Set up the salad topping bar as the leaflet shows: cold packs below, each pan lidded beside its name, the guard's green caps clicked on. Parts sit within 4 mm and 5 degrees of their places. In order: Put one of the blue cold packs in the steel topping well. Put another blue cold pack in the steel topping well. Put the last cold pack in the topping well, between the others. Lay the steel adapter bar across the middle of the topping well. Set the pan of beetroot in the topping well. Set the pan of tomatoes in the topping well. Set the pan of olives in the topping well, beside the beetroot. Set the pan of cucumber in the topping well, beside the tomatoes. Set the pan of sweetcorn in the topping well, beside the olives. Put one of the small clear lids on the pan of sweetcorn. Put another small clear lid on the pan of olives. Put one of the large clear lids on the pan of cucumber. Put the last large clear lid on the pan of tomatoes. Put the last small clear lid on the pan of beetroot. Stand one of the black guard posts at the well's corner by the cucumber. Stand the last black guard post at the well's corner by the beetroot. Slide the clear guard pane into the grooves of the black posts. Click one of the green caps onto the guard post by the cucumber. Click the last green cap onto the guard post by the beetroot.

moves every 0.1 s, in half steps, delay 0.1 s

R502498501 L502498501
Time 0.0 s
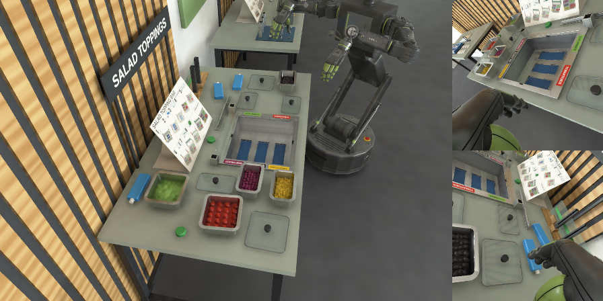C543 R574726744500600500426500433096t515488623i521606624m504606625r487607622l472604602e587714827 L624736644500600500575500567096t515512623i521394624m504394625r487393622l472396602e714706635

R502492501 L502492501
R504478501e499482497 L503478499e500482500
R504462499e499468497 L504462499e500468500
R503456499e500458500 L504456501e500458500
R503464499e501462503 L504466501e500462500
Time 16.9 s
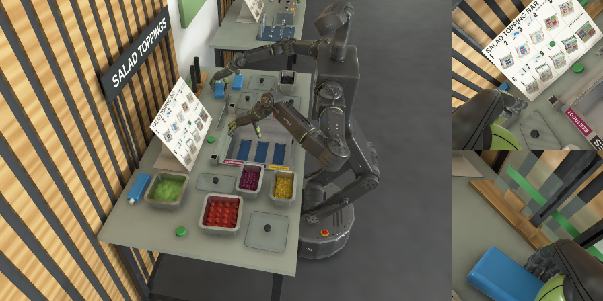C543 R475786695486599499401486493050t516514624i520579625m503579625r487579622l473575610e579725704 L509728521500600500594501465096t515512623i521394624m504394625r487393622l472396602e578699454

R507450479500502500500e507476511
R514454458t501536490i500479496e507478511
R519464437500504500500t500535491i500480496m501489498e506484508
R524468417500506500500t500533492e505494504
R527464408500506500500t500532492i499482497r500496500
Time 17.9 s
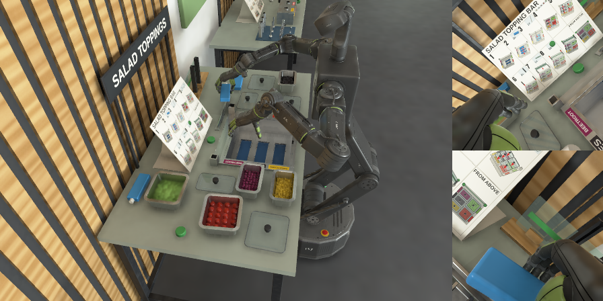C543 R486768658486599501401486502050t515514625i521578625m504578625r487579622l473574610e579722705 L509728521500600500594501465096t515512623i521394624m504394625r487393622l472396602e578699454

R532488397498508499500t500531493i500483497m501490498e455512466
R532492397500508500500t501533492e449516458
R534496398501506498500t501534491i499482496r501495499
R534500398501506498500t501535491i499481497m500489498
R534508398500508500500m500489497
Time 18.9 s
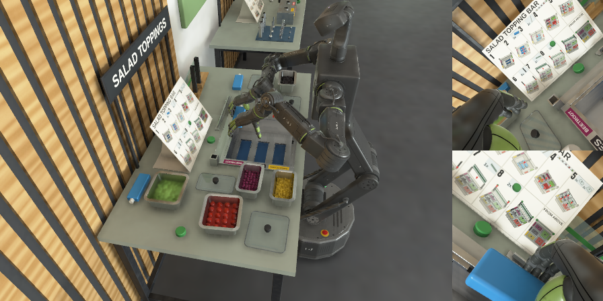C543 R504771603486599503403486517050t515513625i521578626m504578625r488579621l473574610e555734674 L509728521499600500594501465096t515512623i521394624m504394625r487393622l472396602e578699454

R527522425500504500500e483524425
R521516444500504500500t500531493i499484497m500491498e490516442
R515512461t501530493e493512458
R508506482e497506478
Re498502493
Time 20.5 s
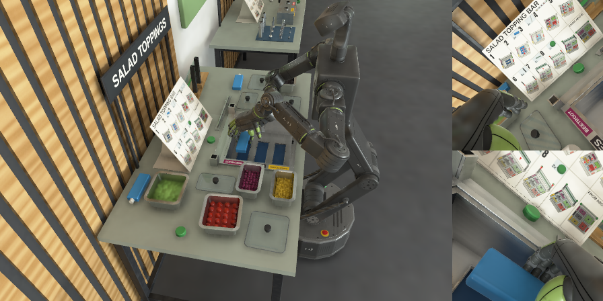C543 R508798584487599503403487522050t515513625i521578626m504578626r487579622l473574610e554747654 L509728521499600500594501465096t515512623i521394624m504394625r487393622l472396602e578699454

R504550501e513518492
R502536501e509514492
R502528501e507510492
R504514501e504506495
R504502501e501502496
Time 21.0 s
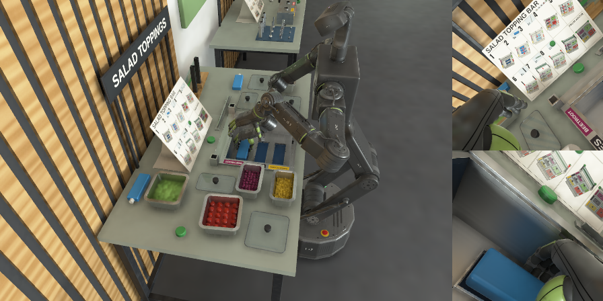C543 R508810584487599503403487522050t515513625i521578626m504578626r487579622l473574610e558752652 L509728521499600500594501465096t515512623i521394624m504394625r487393622l472396602e578699454

Re499500497
hold
hold
hold
R499496502
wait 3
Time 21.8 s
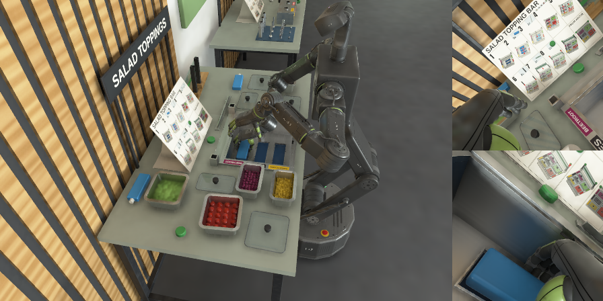C543 R508811584487599503403487522050t515513625i521578626m504578626r487579622l473574610e558752652 L509728521499600500594501465096t515512623i521394624m504394625r487393622l472396602e578699454

Rt500516498i500491499m500495499r500498500
Rt499500500i500499500m500499500r500499500
Rt500498500i500502500m500502500r500502500l500502500
Rt500497500i500505500m500505500r500505500l500505500
Rt501493500i500510500m500510500r500509500l500513500
Rt501494500i500507500m500510500r500506500l500512500
R501498503t500498499m501509499l500509499
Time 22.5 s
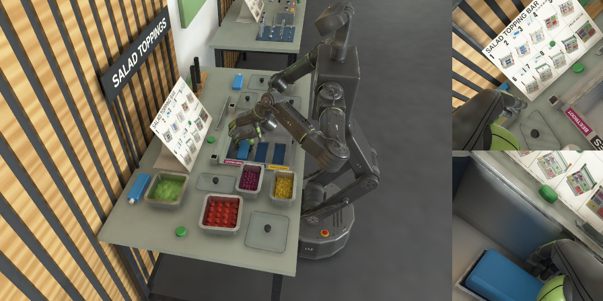C543 R508811584487599503403487522062t515507625i521585626m504583626r487585622l472583610e558752652 L509728521499600500594501465096t515512623i521394624m504394625r487393622l472396602e578699454

Rt500502500i500500499m501508499
R497484503i500499500
R497462503
R497434503m500505499
R497412503m500505499e476468509
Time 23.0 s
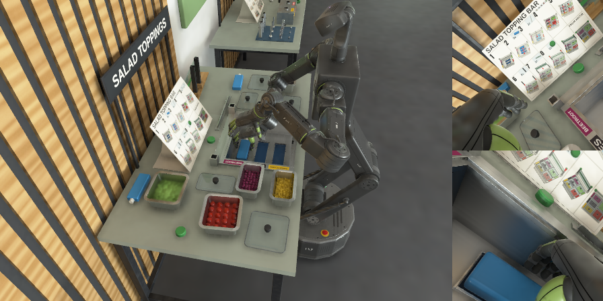C543 R509807584487599502403487522065t515507625i521586626m504587626r487587622l472588609e558752652 L509728521499600500594501465096t515512623i521394624m504394625r487393622l472396602e578699454

R496402505e472460508
R499404504m500502500e475462504
R502420507m500498501e482470504
R502440513m500495501e488478511
R501458534e495482528
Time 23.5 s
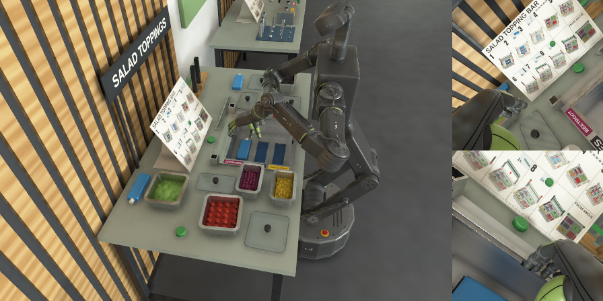C543 R508783585487599503403487522066t515507625i521586626m504590625r487587622l472588609e552743655 L508728521500600500594501465096t515512623i521394624m504394625r487393622l472396602e578699454

R502472558499498497500e506484553
R500478580499498496500e517482575
R499478599498498493500e528478587
R497478609e537474597
R498480611499498496500
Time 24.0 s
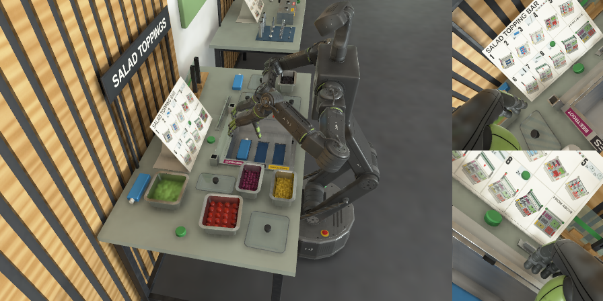C543 R507776605491600502403490521064t515507625i521586626m504587626r487587622l472588609e555738671 L509728521499600500594501465096t515512623i521394624m504394625r487393622l472396602e578699454

R501482610499498496500
R500484612497498495500
R500486612497498495500e564464580
R500488612499498496500e564460572
R498488613499498496500
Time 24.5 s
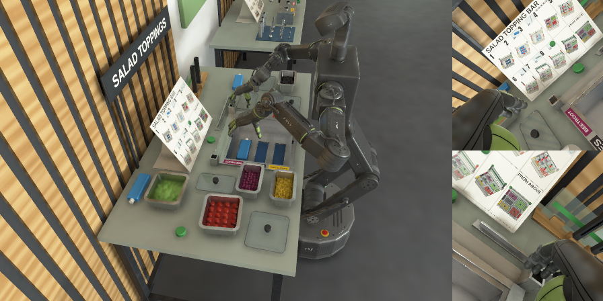C543 R506772635495600500402495519064t515507625i521586626m504587626r487587622l472588609e570730695 L509728521499600501594501465096t515512623i521394624m504394625r487393622l472396602e578699454

R498488613499498496500
R500490612499498496500
R500492612499500496500
R500494614499500496500
R498494613499498496500e552470526
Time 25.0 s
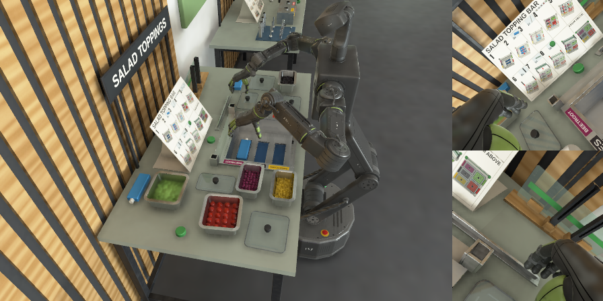C543 R506771665500600500402500517064t515507625i521586626m504587626r487587622l472588609e588721710 L509728521499600500594501465096t515512623i521394624m504394625r487393622l472396602e578699454

R498494611499498496500e545470522
R498494611499498497500e537478515
R500498612499498496500e532484511
R500498612499498496500e523486508
R500500606499498496500e513490504
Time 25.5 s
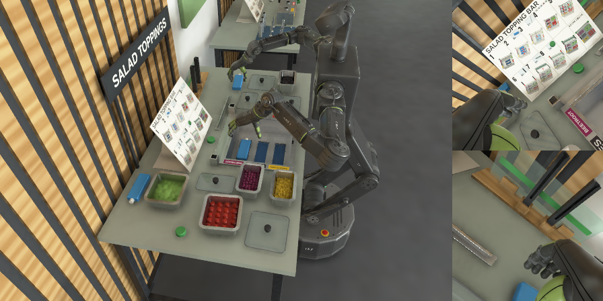C543 R505770696505600499401505515064t515507625i521586626m504587626r487587622l472588609e599715715 L509728521499600500594501465096t515512623i521394624m504394625r487393622l472396602e578699454

R500502595499498496500e504496501
R499500578e498500499
R500500557501500498500e496502499
R501500534e492498499
R502500513
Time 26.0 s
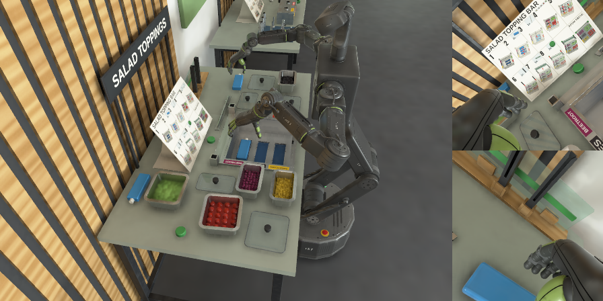C543 R504771717508600498401508514064t515507625i521586626m504587626r487587622l472588609e600714715 L509728521499600500594501465096t515512623i521394624m504394625r487393622l472396602e578699454

hold
R503498499
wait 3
R501498496
hold
hold
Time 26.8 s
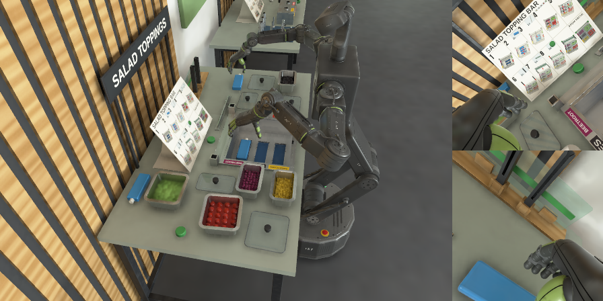C543 R504771718508600498401508514064t515507625i521586626m504587626r487587622l472588609e600713715 L509728521499600500594501465096t515512623i521394624m504394625r487393622l472396602e578699454

hold
R507520498501500498500t500496500i500505500m500504500r500504500l500502500
R509544497
R509558497
R506560500l500502499
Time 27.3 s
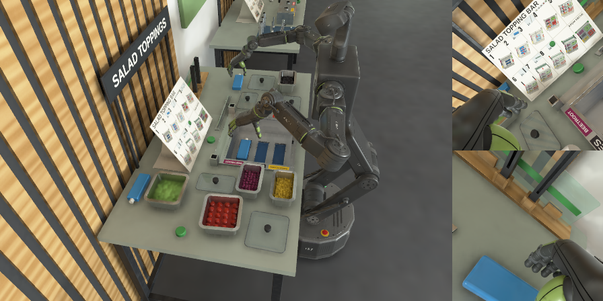C543 R505778717509600499401509514071t515504625i521590626m504590626r487590622l472591609e600715715 L509728521499600500594501465096t515512623i521394624m504394625r487393622l472396602e578699454

R502552501
R503536499
R503518499
hold
hold
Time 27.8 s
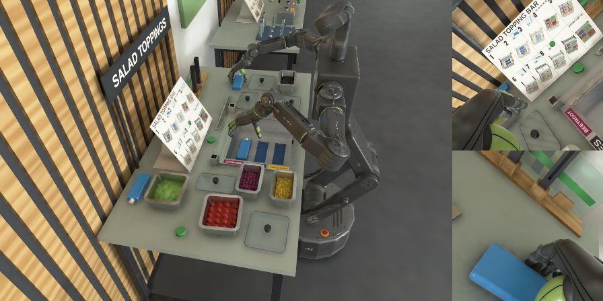C543 R506788717509600499401509514072t515504625i521590626m504590626r487590622l473589609e599719714 L509728521499600500594501465096t515512623i521394624m504394625r487393622l472396602e578699454

hold
Rt500511500i500490500m500488500r500489500l499490500
hold
Ri500490500m500488500r500489499
Rt500509500i500491500m500503500
Rt501511499i500496499m500497499r500497500
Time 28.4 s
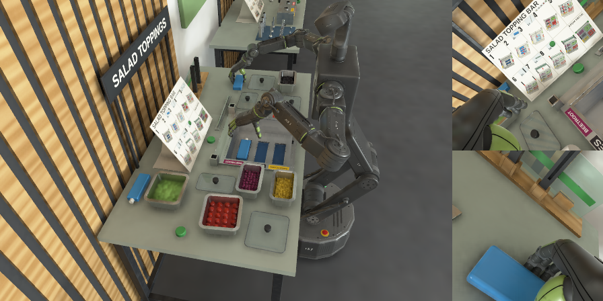C543 R506788717509600499401509514053t515512625i521581626m504580626r487579622l472579609e599719714 L509728521499600500594501465096t515512623i521394624m504394625r487393622l472396602e578699454

Rt502525495i500490498m500493498r501497500
Rt503536490i500484497m500488497r501495499
Rt502534491i500482497
R501488498t501536489i499477496m500485497r500494499l500495500
R501470498
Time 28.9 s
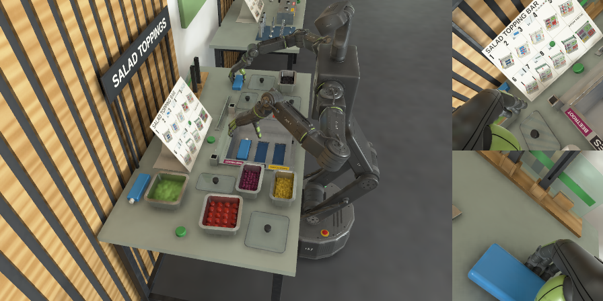C543 R506788717509600499401509514050t516516625i521581625m504580625r488579621l472579609e599719714 L509728521499600500594501465096t515512623i521394624m504394625r487393622l472396602e578699454

R501456496
R504452489501498498500i500478496l501498500
R508460471501492498500i500479496m501487497l501498500
R509472448500488500500t500535490i500480496
R512482426500484500500t500534491i500481497m501488498
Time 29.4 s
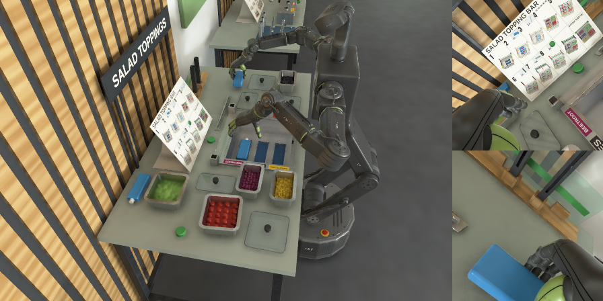C543 R507779713510600499401510511049t516515625i520579625m504579625r487578621l473573609e601716715 L509728521499600500594501465096t515512623i521394624m504394625r487393622l472396602e578699454

R515486410500480500500t500532492
R519488399500478500500t499531492i500482497m500489498e501492503
R519488394500478500500t499530492i500483497l500501500
R517490392500480500500t499529493i500484497r500496500
R517494392500480500500t499528493
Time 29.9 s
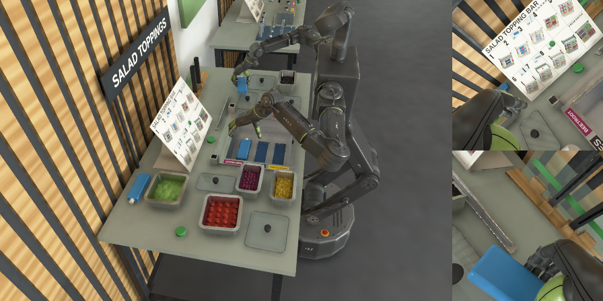C543 R511776687509600501401509492049t516515624i521579625m504579626r487578621l473573609e602715715 L509728521500600500594501465096t515512623i521394624m504394625r487393622l472396602e578699454

R519498393500480500500
R519498393498480499500
R519498394498482499500t500530493r501495499l500499500
R519500394500482500500t500531492i500484497
R519504393500480500500
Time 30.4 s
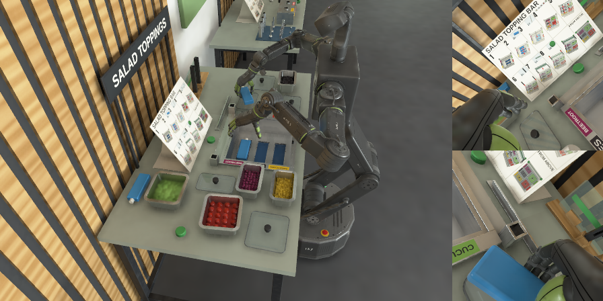C543 R515776658509600503404509474049t515515624i521579625m504579626r487578622l473573609e595719713 L509728521499600500594501465096t515512623i521394624m504394625r487393622l472396602e578699454

R519506393498480499500e449520475
R519508394498480499500
R518508396500478500500
R519512401500478500500
R517512411500480500500
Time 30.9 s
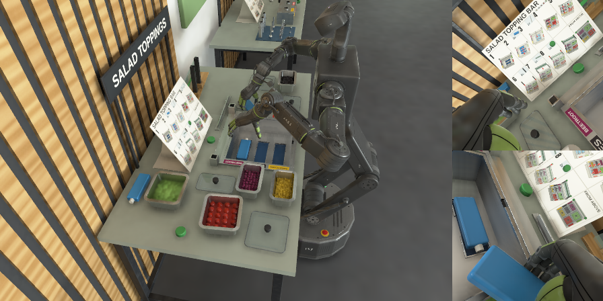C543 R520778630508600505411509456049t515515624i521579625m504579626r488578622l473573609e581726705 L509728521500600500594501465096t515512623i521394624m504394625r487393622l472396602e578699454

R513510429500484500500
R510508451500488500500
R508504471498492499500
R506500489
hold
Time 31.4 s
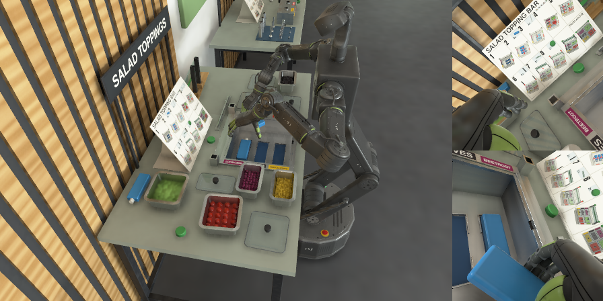C543 R523781615508600505417510446049t515515624i521579625m504579626r488578622l473573609e572731696 L509728521500600500594501465096t515512623i521394624m504394625r487393622l472396602e578699454

R502496501499500502500
hold
hold
B499502498
B497507491
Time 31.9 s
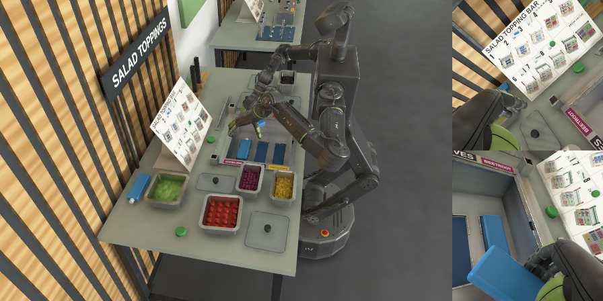C543 R523781615508600505416509446049t515515624i521579625m504579626r488578622l473573609e572732696 L509728521499600500594501465096t515512623i521394624m504394625r487393622l472396602e578699454

B494515481
B490524472
B487532463
B485539454
B483545447
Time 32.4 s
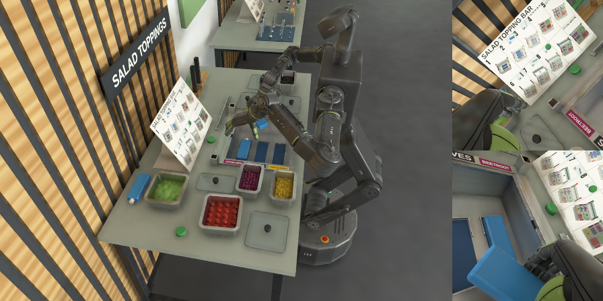C543 R529781612508600504412509454049t515515624i521579625m504579626r488578622l473573609e582732689 L505728520499600500590501456096t515512623i521394624m504394625r487393622l472396602e570699447

B481551441
B480555435
B479559431
B479561429
B479562427
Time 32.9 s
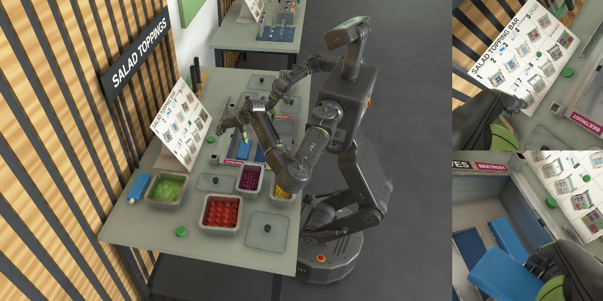C543 R539781602509600502404509474049t515515624i521579625m504579626r488578622l473573609e610732664 L497728517500600500578501438096t515512623i521394624m504394625r487393622l472396602e542699431

B478562427
B478561429
R502498501 B479558432
B481554436
Rt501532493m501488497r499495499l500501500 B482549442
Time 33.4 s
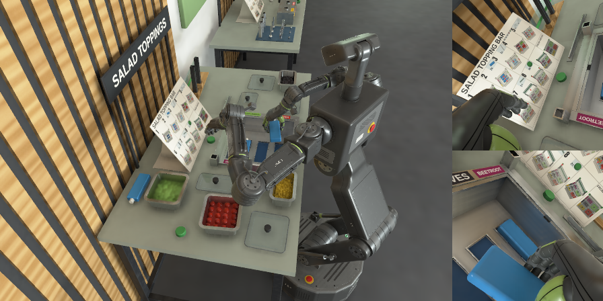C543 R549781584509600500400509503049t515515624i521579625m504579626r488578622l473573609e633732627 L484728515500600501557501418096t515512623i521394624m504394625r487393622l472396602e506699421

B484543449
B486537456
B488530464
B491523473
B494514483
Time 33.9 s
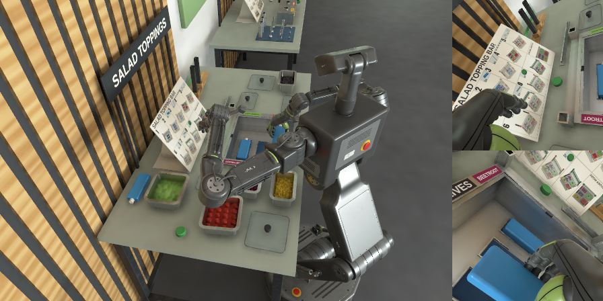C543 R552781574509600498402509520049t515514625i521579625m504578626r487578621l473574609e644731600 L476728517500600501542501409096t515512623i521394624m504394625r487393622l472396602e480699421

B497506493
hold
hold
hold
hold
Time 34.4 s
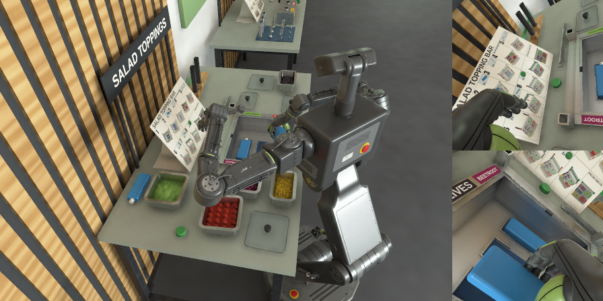C543 R553781573509600498403509522049t515514625i521579625m504578626r487578621l473574609e645731595 L476728518500600501540501408096t515512623i521394624m504394625r487393622l472396602e476699421

hold
hold
hold
hold
R507518504500496500500
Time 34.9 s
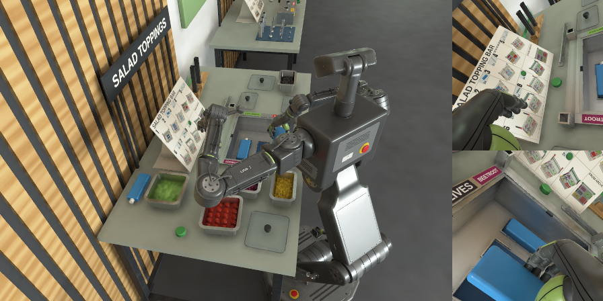C543 R553781573509600498403509522049t515514625i521579625m504578626r487578621l473574609e645732595 L475728517500600501540501408096t515512623i521394624m504394625r487393622l472396602e476699421

R509540505499494502500
R507564504499496502500
R503576503
R502582501
R503578499
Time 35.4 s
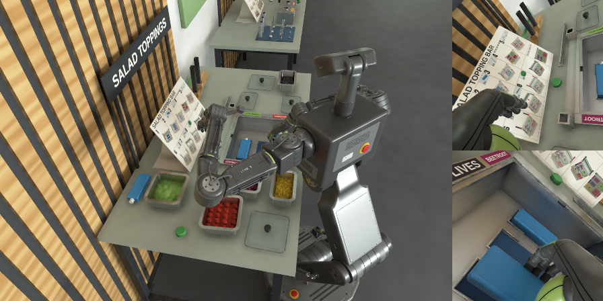C543 R553796574508600498402509519049t515514625i521579625m505578626r487578621l473574609e647737592 L476728517500600501540501408096t515512623i521394624m504394625r487393622l472396602e476699421

R504562499
R504544499
R503534499
R502526501e495506496
R502514501
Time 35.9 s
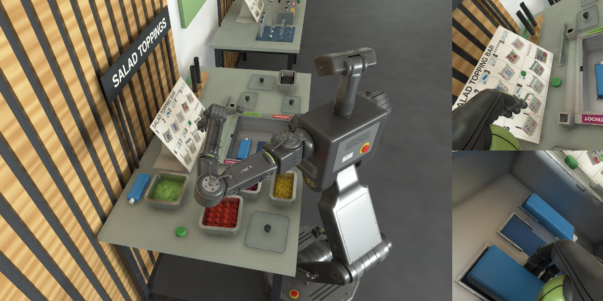C543 R553811574508600498402508519049t515514625i521578625m505578625r487577621l473574609e647744588 L476728517500600501540501408096t515512623i521394624m504394625r487393622l472396602e476699421

Rt501534491i500486498m500490497r501497500l500499500
R504508499501500498500t501536490i500485498r501497500
Rt501537490
Rt502539489i500484498m500490498r500496500
Rt501530493i500488498m500492498r500497500 L498498499500498500500t500495501i500505501m500506500r500506500l500504502
Rt500510499i500496500m500497500r500499500 L482504498500492500500t500489501i500512501m500512500r500512500l500509505
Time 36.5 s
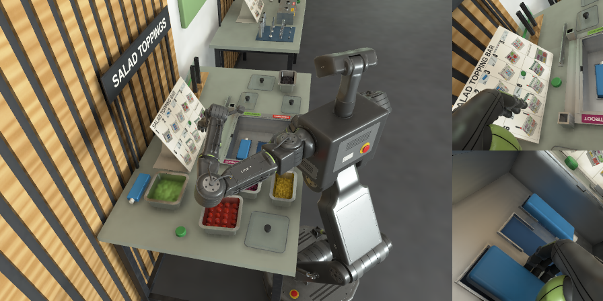C543 R553811574507600499402507518049t515513625i521577625m504577624r487577621l473573609e647744588 L476728517500600501540501408096t515512623i521394624m504394625r487393622l472396602e476699421

R504504499t500499500i500501500m500501500r500501500l500501500 L461510495500486500500t500488501i500514501m500512500r500512500l500508504
R504486499t500497500i500503500m500503500r500504500l500504500 L439514492500478500500t500493501i500505500m500499500r500506500
R504460499t500496500i500505500m500505500r500506500l500505500 L423518489500474500500t500489501i500504501m500502500r500506500l501505502
R502430501t500493499i500509500m500509500r500508500l500514500 L413522488499472502500t500496500i500502500m500505500r500504500l500501500
R503410499t500496499i500505500m500506500 L406524485499470502500t500489500i500507500m500506500l500503501
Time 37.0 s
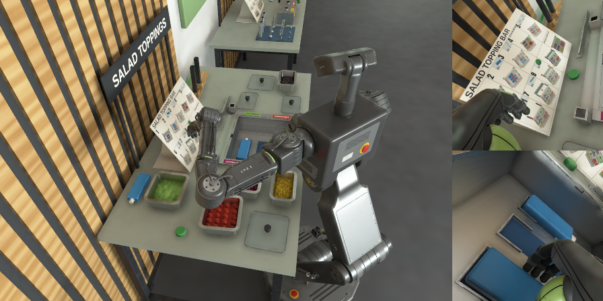C543 R554808574508600499402508519056t515510625i521580625m504580625r487580621l473576609e647743589 L463731516501600501554500416080t515499625i521407626m504402625r488406622l472405607e477699419

R503402499t500499500 L404526485499470502500t501477499i500513500m500507500
R506400500e502454524 L404528485499472502500t500497500i500501500m500502500
R523408508500506500500e516450520 L405530487499474502500t500509500i500496500l501502501
R540418518499512502500t500501500 L405530487499474502500t499516499
R559426526499518502500m500500501 L405532487501472503500l501501500
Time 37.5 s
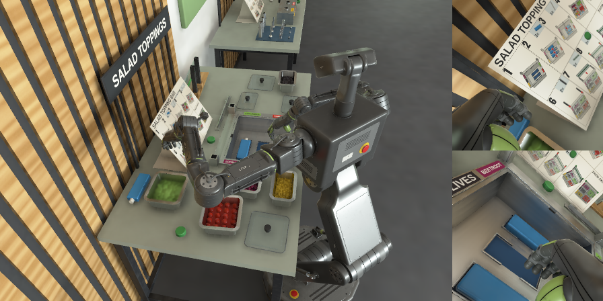C543 R555783575508600499402508520064t515507624i521586625m504586625r487586621l472588609e649732594 L436739512501600500574499433060t515487625i521413626m504410625r488409622l472408608e475699422

R571428532499522502500 L406534485501472503500l500499500
R577432534501522503500 L408536486499474502500t500501500
R578434537501522503500 L407538488499474502500
R577436541499522502500 L409542488501472503500
R576436543499520502500 L413546488501472503500
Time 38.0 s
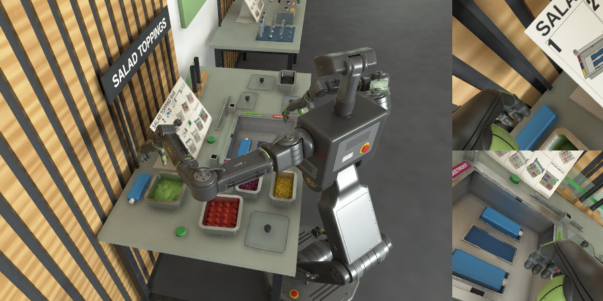C543 R571766582505600498407505537064t515507624i521586625m504586626r487586621l472588609e669719592 L412749509501600500587499451072t515497624i521410626m504410625r488409622l473408608e471702431

R578438543501520503500 L423544489499472502500
R581440542501520503500 L436540491499476502500
R581440542502520501500 L451532494499482502500e487512544
R581438542502522501500 L467520497501486503500e491504533
R580438539501522503500 L485506499
